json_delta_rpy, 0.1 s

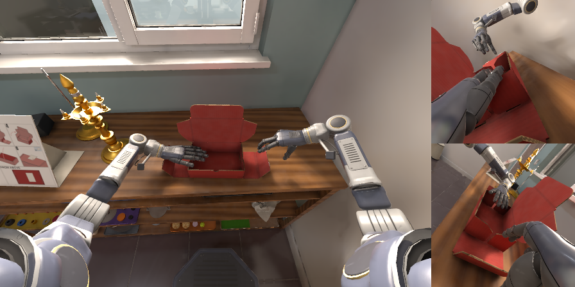R 503 -239 96, 5 31 -95, 15 94 31, 96, tips 15 -12 123, 24 106 124, 6 107 125, -10 41 66, -21 39 60. L 495 124 2, -10 -48 -87, -3 88 -48, 30, tips 56 -104 75, 27 -143 97, 4 -154 102, -18 -145 97, -39 -123 85. Base. Head 0 50. Camera 109 -1 632, 64 0 -77, 0 -100 0

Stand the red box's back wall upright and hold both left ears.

{"left": {"grip": 0.32, "little": {"little_x": -0.5, "little_y": -0.9, "little_z": -1.4}}}
